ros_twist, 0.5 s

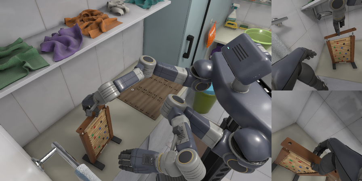R 654 -98 1160, -1 -5 -100, 82 -58 2, 23, tips 15 27 124, 24 64 126, 6 65 125, -10 43 56, -22 42 51. L 464 167 1199, 15 -36 -92, -95 19 -23, 96, tips 15 12 123, 21 -106 124, 4 -106 125, -13 -107 122, -28 -104 102. Base. Camera 505 461 1852, -8 -71 -70, -99 11 0

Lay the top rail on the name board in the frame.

right_twist: {linear: {x: -0.001, y: -0.002, z: -0.017}, angular: {x: 0.00, y: 0.00, z: 0.00}}
right_gripper: {position: 0.008}
right_thumb: {thumb_x: 0.000, thumb_y: 0.000, thumb_z: 0.000}
right_index: {index_x: 0.000, index_y: 0.000, index_z: 0.000}
right_middle: {middle_x: 0.000, middle_y: 0.000, middle_z: 0.000}
right_ring: {ring_x: 0.000, ring_y: 0.000, ring_z: 0.000}
right_little: {little_x: 0.000, little_y: 0.000, little_z: 0.000}
left_twist: {linear: {x: 0.000, y: 0.000, z: 0.000}, angular: {x: 0.00, y: 0.00, z: 0.00}}
left_gripper: {position: 0.096}
left_thumb: {thumb_x: 0.000, thumb_y: 0.000, thumb_z: 0.000}
left_index: {index_x: 0.000, index_y: 0.000, index_z: 0.000}
left_middle: {middle_x: 0.000, middle_y: 0.000, middle_z: 0.000}
left_ring: {ring_x: 0.000, ring_y: 0.000, ring_z: 0.000}
left_little: {little_x: 0.000, little_y: 0.000, little_z: 0.000}
cmd_vel: {linear: {x: 0.000, y: 0.000}, angular: {z: 0.000}}
